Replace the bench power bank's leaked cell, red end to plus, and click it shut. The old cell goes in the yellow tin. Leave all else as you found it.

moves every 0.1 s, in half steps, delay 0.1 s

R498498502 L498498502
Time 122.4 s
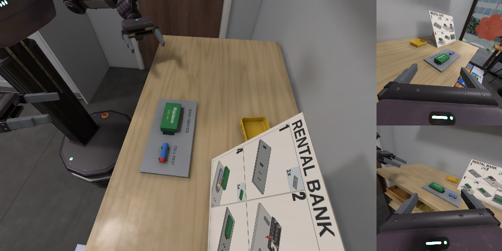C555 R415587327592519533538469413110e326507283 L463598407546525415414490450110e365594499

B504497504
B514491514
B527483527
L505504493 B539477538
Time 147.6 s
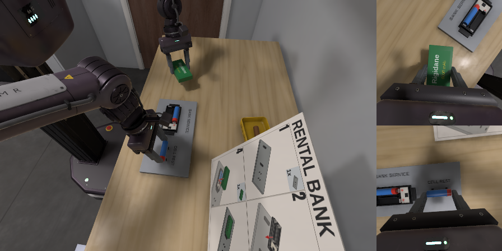C555 R480623316532595497489500401064e420531260 L492619400514594469408500460056e449547487

R498454544496500500500e544474530
R500470576494500499500e572480552
R500484590494500501500e588486574
R500494594494500501500e589478590
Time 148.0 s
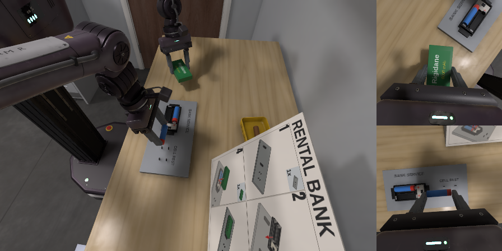C555 R480616327532594494489497401064e428526266 L491619400514594469408500460056e449547487

R498500592494500501500e582468601
R497504584494500499500e567464604
R496510570496500500500e549482586
R497514554498500500500e534502567
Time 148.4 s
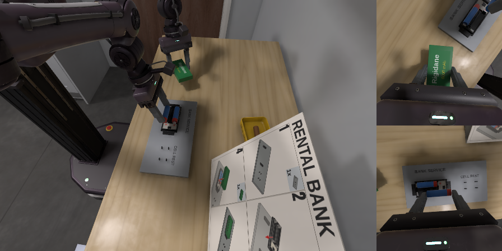C555 R480618348531594489488492401064e448519291 L492619400514594469408500460056e449547487

R497516532e519512536
R499516514500500500500
R498510504
hold
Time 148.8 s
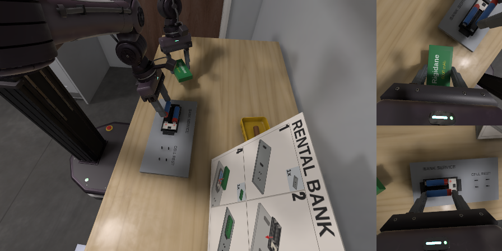C555 R480621353531594488488491401064e451521297 L492620400514594469408500460056e449547487

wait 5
R498500498
hold
R498498498
hold
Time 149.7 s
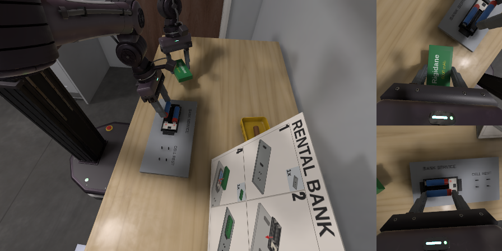C555 R481621353531594488488491401064e451521297 L492619400514594469408500460056e449547487

R498498498
R498500498
R498508498
R498518498
R500520498
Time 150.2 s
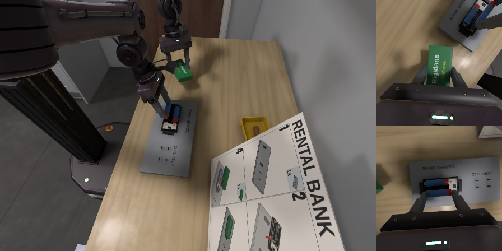C555 R481623353531594488488491401064e451523297 L492619400514594469408500460056e449547487

R498514500
R498506504
R497504506
R498504504506498499500
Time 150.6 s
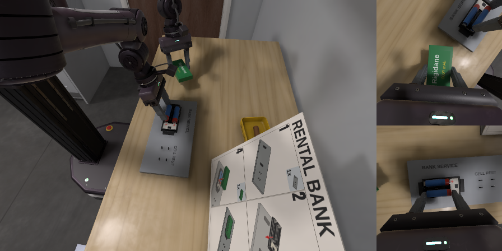C555 R481626353531594488488491401064e452524298 L492619400514594469408500460056e449547487

R498506500512498497500
R498506496512500499500
R498506496508500499500
R498504498504500498500
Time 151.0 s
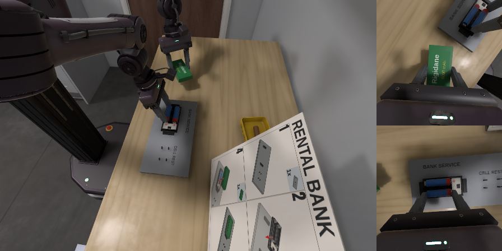C555 R481627353532595495489499401064e449526292 L492619400514594469408500460056e449547487

R498504500
hold
hold
hold
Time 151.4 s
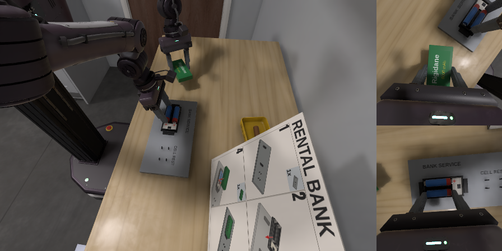C555 R481628353532595496489500401064e449526292 L492619400514594469408500460056e449547487

R498500498500500500512
hold
hold
hold
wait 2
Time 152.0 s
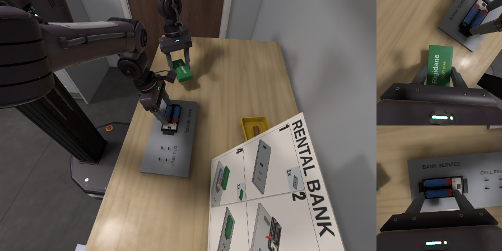C555 R481628353532595496489500401076e449526292 L492620400514594469408500460056e449547487

R496488500
R496472500
R499452494
R499432486
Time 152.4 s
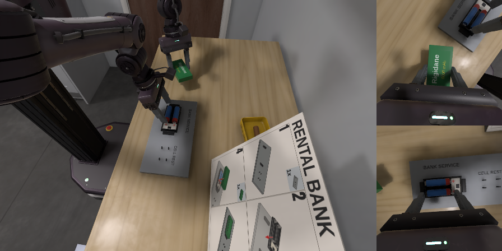C555 R481622353532594496489500401076e448523291 L492620400514594469408500460056e449547487

R495434461 L497496490500502500500
R494452429e450470431 L494494475500506500500
R494470405e435482418 L492490453500512500500
R495480397500502498500e425496415 L490488429502520502500
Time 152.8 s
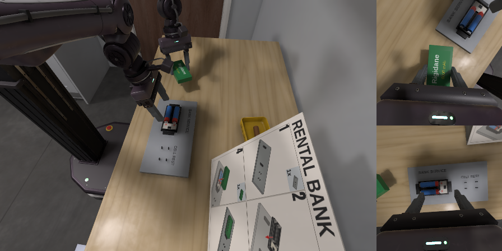C555 R480611339533594496489500401076e437517277 L491619395512594468406500465056e452548484

R495486399e420506421 L487488415502526502500
R493488399e418512431 L486490408500530502500
R492488401e413512438 L486492406500532502500
R494490403e412516446 L484494406502534502500
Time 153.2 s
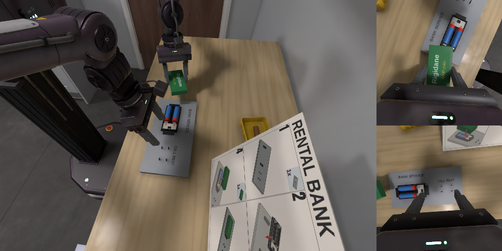C555 R479609317533594496488500401076e418519261 L488617375503594467401498487056e462548467

R495492413e423518459 L484498408502532502500
R494494427500500498500e438520473 L486504410500528502500
R494496447e453512482 L489512423500522502500
R497496466e475508492 L491518439500514500500
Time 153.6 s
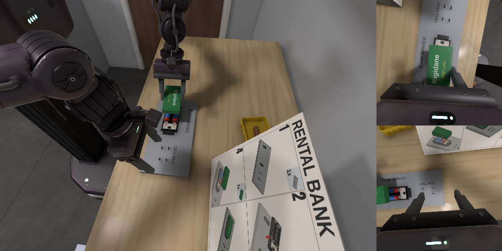C555 R478608300534594497488501401076e402523254 L485618355493595469400496508056e468547447

R500496482 L493520461498508500500
L495520484
L498514496
L498506500
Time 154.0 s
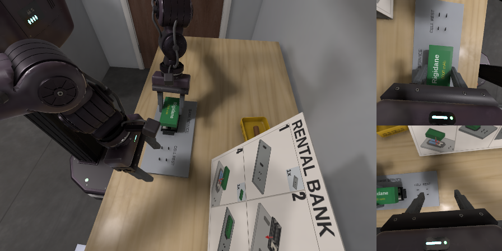C555 R478607297534594496488500401076e401524253 L485622349492595468401496512056e468549441

hold
hold
hold
hold
hold
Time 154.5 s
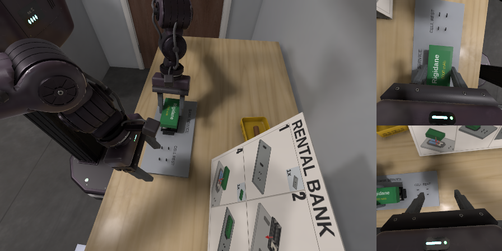C555 R478607297534594496488500401076e400524253 L485623349492595468401496512056e468549441

hold
R498496504 L500498504
R497496506 L499498506
hold
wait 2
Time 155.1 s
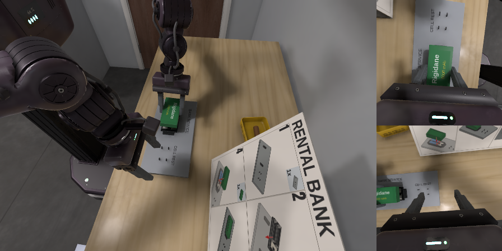C555 R478607298534594496488500401076e401524253 L485623350492595468401496512056e468549441

L498510502502500502500
L498520502
L498520502502500502500
L498514502502500502500
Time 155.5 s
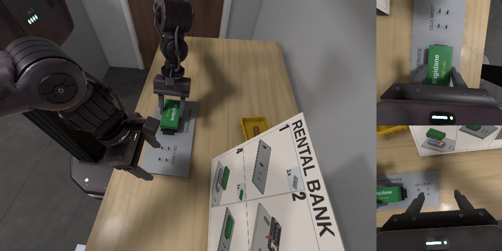C555 R478607298534594496488500401076e401524253 L485626350491595470401494512056e468550440

L498510502
L498506504
L495502508
L491500511
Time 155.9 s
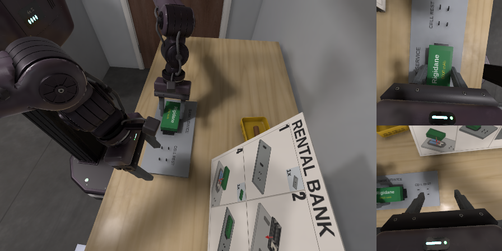C555 R478607298534594496488500401076e401524253 L485628350490595470401494512056e468551440

hold
L493500507498500498500
L493502507498500496500
L493502507496500496500
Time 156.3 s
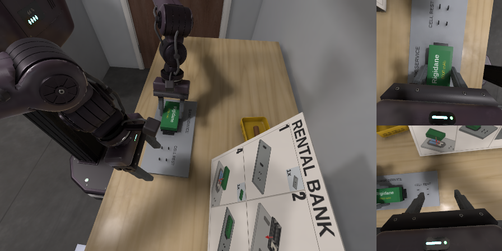C555 R478607298534594496488500401076e401524253 L485628350493595468401497511056e468552442

L496504506496500496500
L498506504498500496500
hold
hold
